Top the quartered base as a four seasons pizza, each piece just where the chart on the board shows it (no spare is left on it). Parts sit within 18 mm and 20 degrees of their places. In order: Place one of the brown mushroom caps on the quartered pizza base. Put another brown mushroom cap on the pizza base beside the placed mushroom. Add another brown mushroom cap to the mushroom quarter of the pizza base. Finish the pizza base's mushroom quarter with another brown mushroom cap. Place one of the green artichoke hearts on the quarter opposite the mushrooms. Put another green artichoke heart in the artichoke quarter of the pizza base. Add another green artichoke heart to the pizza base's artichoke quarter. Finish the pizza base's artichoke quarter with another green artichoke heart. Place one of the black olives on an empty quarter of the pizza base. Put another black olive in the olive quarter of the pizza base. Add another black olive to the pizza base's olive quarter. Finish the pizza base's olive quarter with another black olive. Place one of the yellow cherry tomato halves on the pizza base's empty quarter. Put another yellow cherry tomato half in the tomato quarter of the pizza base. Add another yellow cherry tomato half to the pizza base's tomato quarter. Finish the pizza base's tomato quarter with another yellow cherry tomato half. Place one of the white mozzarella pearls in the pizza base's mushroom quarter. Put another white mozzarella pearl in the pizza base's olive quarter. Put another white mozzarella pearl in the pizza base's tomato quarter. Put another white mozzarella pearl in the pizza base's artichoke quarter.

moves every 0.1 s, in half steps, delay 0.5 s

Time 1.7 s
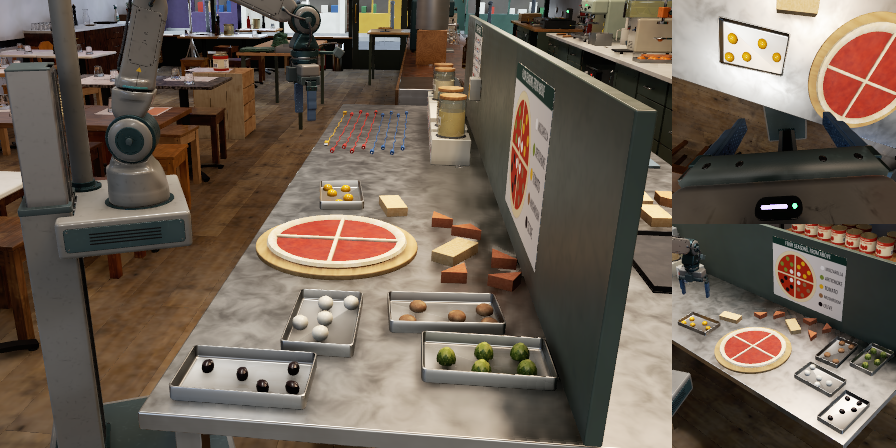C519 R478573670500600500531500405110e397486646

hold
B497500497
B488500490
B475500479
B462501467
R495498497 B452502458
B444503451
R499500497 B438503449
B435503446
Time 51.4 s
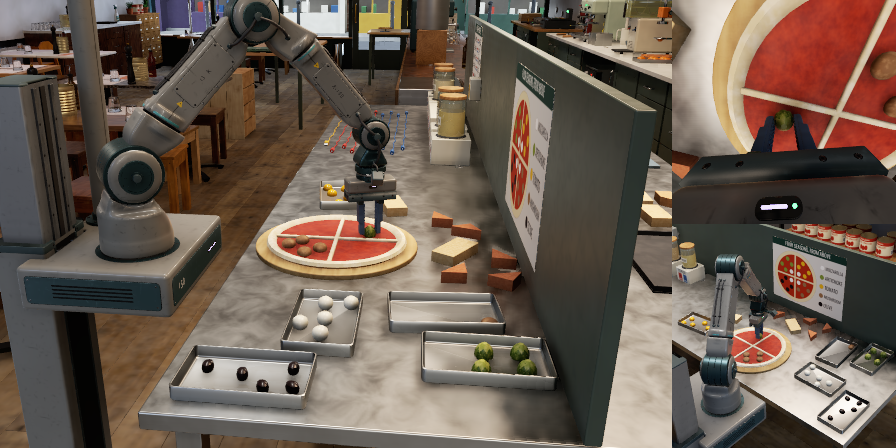C519 R517630610500600500402500478027e456510592

hold
hold
R501490498
R501472498
R502450487
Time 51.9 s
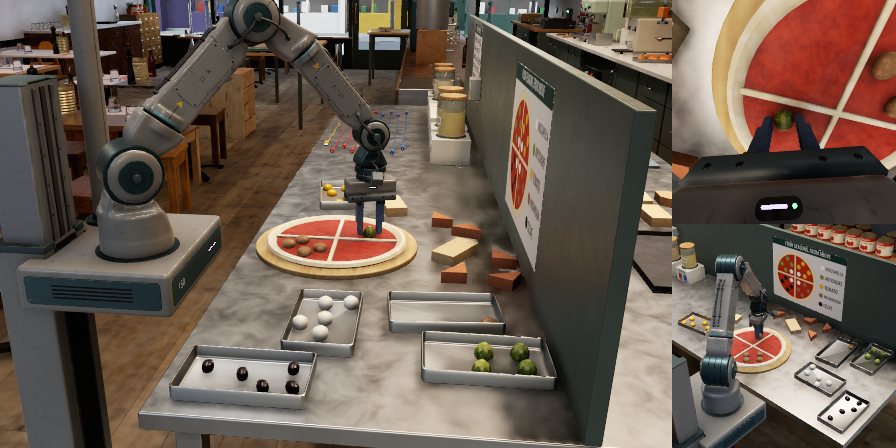C519 R517630610500600500402500478033e456510592

R508434464
R517438436497500501500
R523458414496500499500
R527480400496500499507
R527492393496500499500e513498453
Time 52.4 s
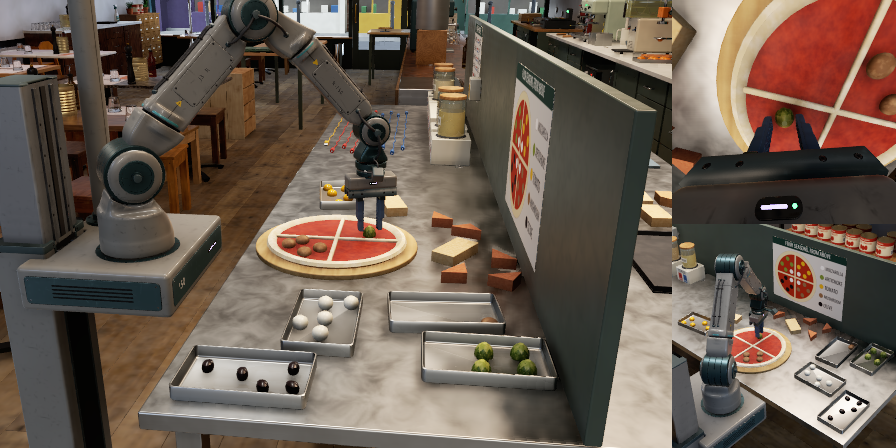C519 R517627610500600500402500478033e455508591

R527498393
R529500394496500499500
R529502394
R526504394496500499500
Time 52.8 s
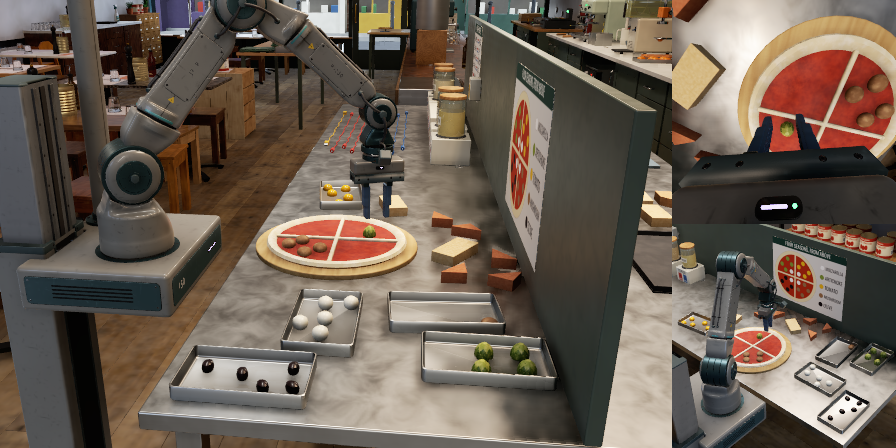C519 R521616596501600498402500478037e451503585

R527504393497500498500
R526504394496500499500
R529504394496500499500
R529506394496500499500
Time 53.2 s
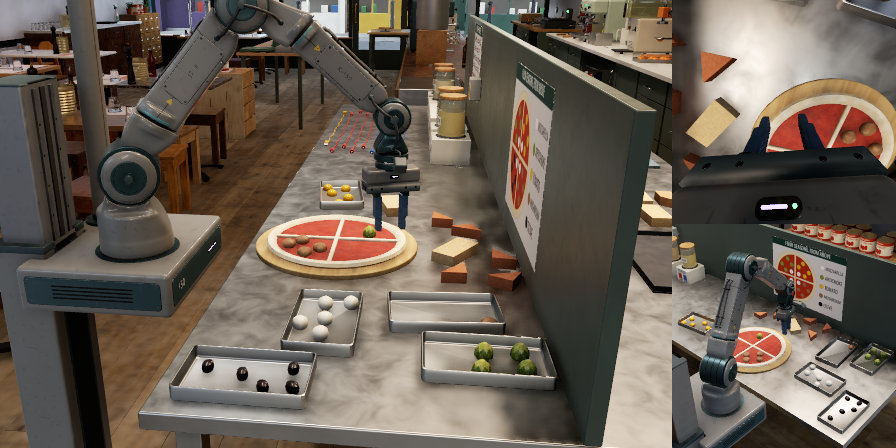C519 R527615573501600495402500478040e454504575

R526506394497500498500
R528504395495500497500
R528504395
R528506395496500499500
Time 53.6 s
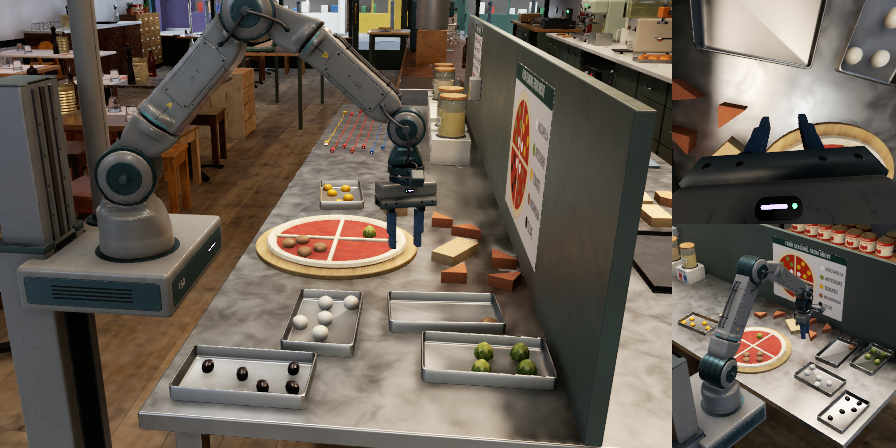C519 R532616550501600493402500478040e459506567

R527504393496500499500
R527502393494500498500
R527502393
R529502394496500499500
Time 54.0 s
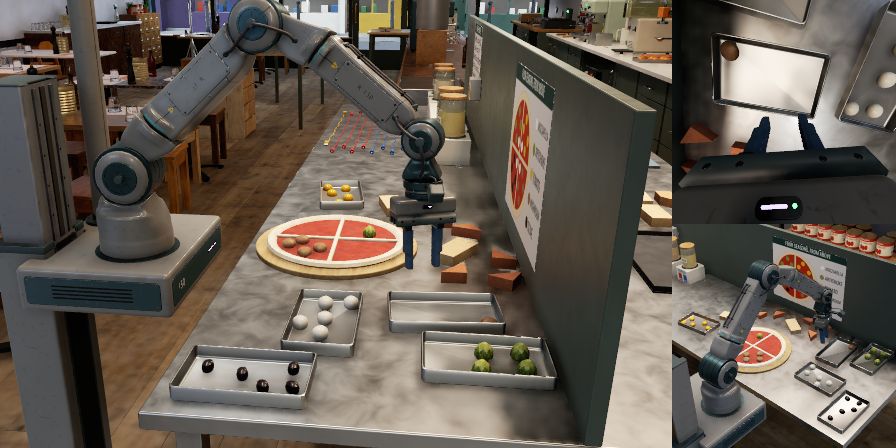C519 R538617528502599490402500478040e464511558

R529502394496500499500
R528506395497500498500
R525516399497500498500
R524530405496500499500
